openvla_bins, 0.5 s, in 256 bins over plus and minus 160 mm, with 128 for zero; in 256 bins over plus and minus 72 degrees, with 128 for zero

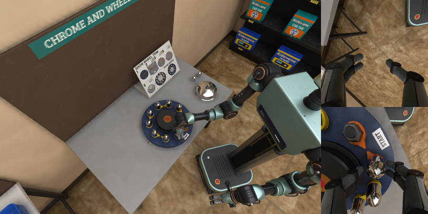R 123 194 1284, 0 50 86, 32 82 -48, 51, tips 0 -34 145, 12 34 147, -12 34 147. L 321 528 1002, -34 54 77, 94 19 28, 52, tips 0 35 146, 12 -34 146, -12 -34 146. Base. Camera 1292, 0 -50 -87

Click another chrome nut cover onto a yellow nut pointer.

128 122 118 128 128 128 108 128 128 128 128 128 128 128 128 128 128 128 128 128 128 128 107 128 128 128 128 128 128 128 128 128 128 128 128
